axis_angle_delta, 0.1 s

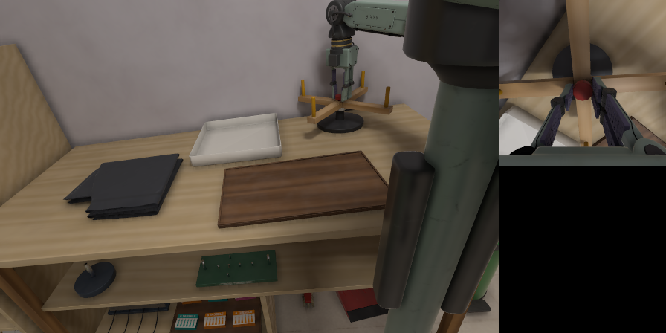R 858 129 113, 0 0 -100, -65 -76 1, 32. Base. Camera -95 243 417, 84 21 -51, 16 -98 -15

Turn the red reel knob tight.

position: 0.0 0.1 0.0; rotation: 0.01 -0.02 -1.00 28.5; gripper: 0.1
base: 0.0 0.0 0.0
